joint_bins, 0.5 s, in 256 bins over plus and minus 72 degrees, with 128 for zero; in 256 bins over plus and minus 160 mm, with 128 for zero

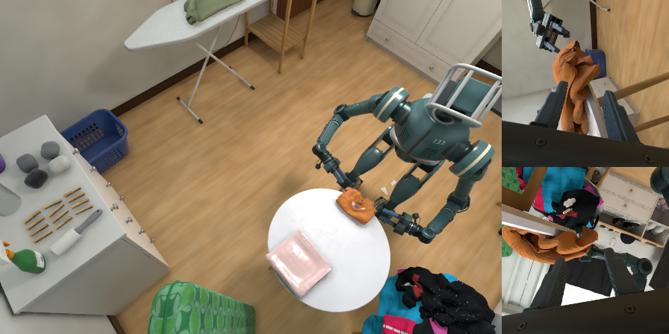R joints -4 37 -9 104 108 -72 -116, 361 -148 724, 7 96 -28, -84 -10 -54, 46. L joints -9 21 1 106 96 -77 -11, 360 122 716, 17 -96 -23, 32 27 -91, 44. Torso joints 261. Base. Camera 1215 -14 2134, -34 -33 -88, -73 68 2

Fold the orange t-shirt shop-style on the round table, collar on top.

128 129 126 124 135 128 156 100 125 126 129 127 130 128 115 101 128 128 128 128
